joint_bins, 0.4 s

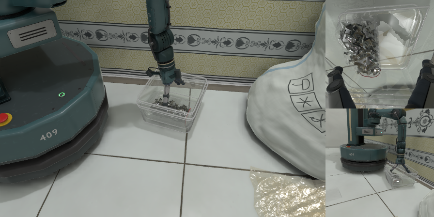R joints 49 -30 84 92 69 -12 -119, 438 -256 83, 7 -24 -97, 86 51 -6, 106, tips 0 -80 111, 10 84 110, -10 85 109. Torso joints 120. Camera -22 -794 710, 43 57 -70, 79 -61 -1

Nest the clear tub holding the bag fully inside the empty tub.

125 132 90 165 130 128 125 255 128 119 122 128 131 125 128 126 128 128
